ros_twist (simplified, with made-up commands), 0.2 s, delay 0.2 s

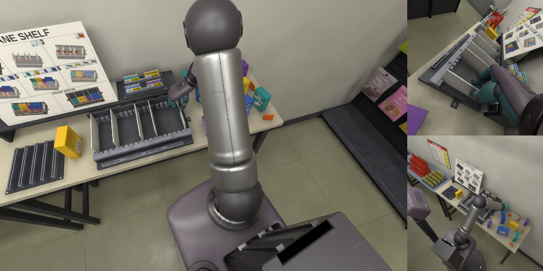R 505 -32 55, 2 6 -100, 16 98 6, 0, tips 16 40 124, 24 53 125, 7 53 125, -10 43 56, -22 42 51. Base. Camera 2 121 694, 45 -24 -86, -47 -88 0

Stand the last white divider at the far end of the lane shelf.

twist: {linear: {x: 0.000, y: 0.000, z: 0.000}, angular: {x: 0.00, y: 0.00, z: 0.00}}
gripper: {position: 0.000}
thumb: {thumb_x: -0.003, thumb_y: -0.066, thumb_z: 0.025}
index: {index_x: 0.007, index_y: 0.031, index_z: 0.016}
middle: {middle_x: 0.003, middle_y: 0.023, middle_z: 0.015}
ring: {ring_x: 0.000, ring_y: 0.000, ring_z: 0.000}
little: {little_x: 0.000, little_y: 0.000, little_z: 0.000}
cmd_vel: {linear: {x: 0.000, y: 0.000}, angular: {z: 0.00}}
